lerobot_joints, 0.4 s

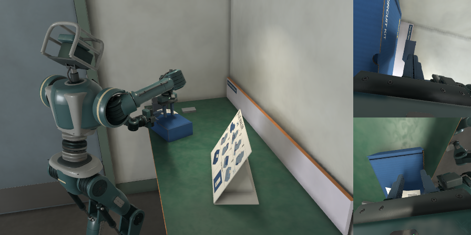R joints 108 30 -119 89 106 -72 -21, 506 -153 161, 0 -1 -100, -96 27 0, 40. L joints 62 6 -105 92 -32 -86 15, 525 -71 144, 99 -14 1, -1 -1 100, 0. Torso joints 409. Base. Camera -839 -1276 944, 71 56 -42, 60 -80 -6
{"right_j1.pos": 107.7, "right_j2.pos": 29.5, "right_j3.pos": -118.6, "right_j4.pos": 88.9, "right_j5.pos": 106.3, "right_j6.pos": -72.0, "right_j7.pos": -21.3, "right_grip.pos": 37, "left_j1.pos": 61.6, "left_j2.pos": 6.5, "left_j3.pos": -105.2, "left_j4.pos": 92.2, "left_j5.pos": -31.6, "left_j6.pos": -86.2, "left_j7.pos": 15.0, "left_grip.pos": 0, "t1.pos": 408.9, "forward.pos": 0.0, "left.pos": 0.0, "turn_left.pos": 0.0}

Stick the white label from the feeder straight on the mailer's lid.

{"right_j1.pos": 103.8, "right_j2.pos": 20.4, "right_j3.pos": -114.8, "right_j4.pos": 65.6, "right_j5.pos": 109.9, "right_j6.pos": -78.1, "right_j7.pos": -26.6, "right_grip.pos": 37, "left_j1.pos": 59.5, "left_j2.pos": 1.1, "left_j3.pos": -105.2, "left_j4.pos": 85.3, "left_j5.pos": -32.2, "left_j6.pos": -84.9, "left_j7.pos": 15.7, "left_grip.pos": 0, "t1.pos": 408.8, "forward.pos": 0.0, "left.pos": 0.1, "turn_left.pos": 0.0}
